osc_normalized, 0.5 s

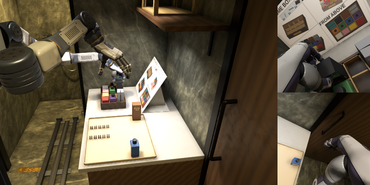R 587 91 447, 0 0 -100, 100 0 0, 96, tips 15 -12 123, 21 106 124, 4 106 125, -13 107 122, -28 104 102. L 501 675 138, 1 0 -100, -97 -24 -1, 23, tips 15 -20 124, 15 -73 125, 7 -45 63, -10 -42 56, -22 -41 51. Base. Camera 743 -685 772, -6 88 -47, 100 8 1

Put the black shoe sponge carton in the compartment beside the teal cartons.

[0.000, 0.000, 0.000, 0.000, 0.000, 0.000, -1.00, 0.000, 0.000, 0.000, 0.000, 0.000, 0.000, 0.000, 0.000, 0.000, 0.000, 0.000, 0.000, 0.000, 0.000, 0.000, -0.001, 0.002, -0.076, 0.000, 0.000, 0.000, 0.83, 0.000, 0.000, 0.000, 0.000, 0.000, 0.000, 0.000, 0.000, 0.000, 0.000, 0.000, 0.000, 0.000, 0.000, 0.000, 0.000, 0.000, 0.000]
